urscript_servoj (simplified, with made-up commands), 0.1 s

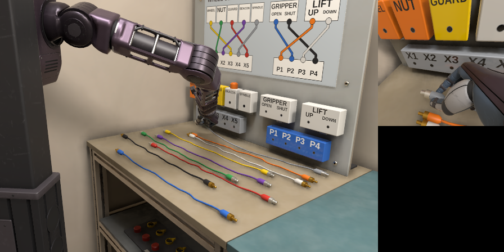R joints 15 74 -45 81 49 -10 96, 496 -446 58, 48 52 -70, 65 -75 -11, 2, tips 14 29 104, 13 51 105, 6 38 53, -9 36 47, -18 35 42. Torso joints 761. Base. Camera -761 -495 408, 96 7 -28, 8 -100 1
servoj([0.2608, 1.2857, -0.7821, 1.4160, 0.8487, -0.1679, 1.6745])
rq_move(247)
set_thumb([0.014, 0.029, 0.104])
set_index([0.013, 0.051, 0.105])
set_middle([0.006, 0.038, 0.053])
set_ring([-0.009, 0.036, 0.047])
set_little([-0.018, 0.035, 0.042])
set_torso([0.761])
set_base([0.000, 0.000, 0.0000])

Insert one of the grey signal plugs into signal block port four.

servoj([0.0317, 1.2682, -0.4555, 1.5464, 0.7305, -0.3548, 1.8960])
rq_move(255)
set_thumb([0.016, 0.046, 0.099])
set_index([0.016, 0.035, 0.099])
set_little([-0.018, 0.036, 0.042])
set_torso([0.759])
set_base([0.000, 0.000, -0.0001])
